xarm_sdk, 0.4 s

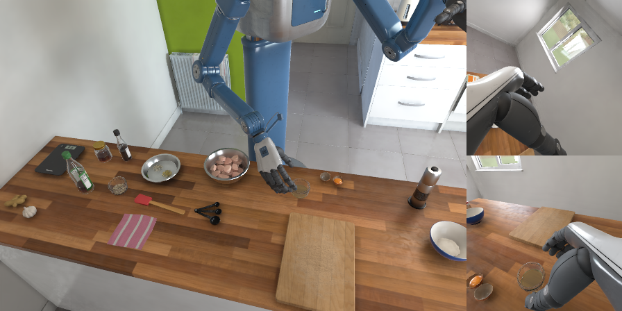R 524 -334 103, 35 49 -80, 81 -58 0, 110, tips 21 1 177, 30 132 178, 6 132 178, -18 133 173, -39 134 152. L 788 26 698, 37 -91 -17, -89 -40 21, 136, tips 21 15 175, 30 -148 177, 6 -149 178, -18 -150 173, -40 -147 146. Camera 1198 -928 1064, -65 32 -68, 50 86 -7
right.set_servo_cartesian([524.4, -333.7, 103.1, -179.9, -36.9, 54.4])
right.set_gripper_position(684)
right.move_thumb(21.4, 0.8, 176.9)
right.move_index(29.8, 131.7, 178.3)
right.move_middle(5.8, 132.0, 177.9)
right.move_ring(-17.6, 133.0, 172.6)
right.move_little(-39.1, 134.4, 152.0)
left.set_servo_cartesian([788.1, 26.1, 698.3, 128.3, -74.4, -15.1])
left.set_gripper_position(850)
left.move_thumb(21.3, 15.4, 175.3)
left.move_index(29.9, -148.4, 177.0)
left.move_middle(5.6, -149.0, 177.9)
left.move_ring(-17.8, -150.0, 172.6)
left.move_little(-39.9, -147.0, 145.9)

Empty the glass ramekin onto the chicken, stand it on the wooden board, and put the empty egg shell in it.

right.set_servo_cartesian([534.4, -322.4, 79.0, -179.9, -36.9, 54.4])
right.set_gripper_position(627)
right.move_thumb(21.4, 4.8, 176.9)
right.move_index(29.8, 126.8, 178.3)
right.move_middle(5.8, 125.4, 177.9)
right.move_ring(-17.6, 126.3, 172.6)
right.move_little(-39.1, 127.4, 155.0)
left.set_servo_cartesian([787.6, 25.8, 698.5, 128.3, -74.5, -15.0])
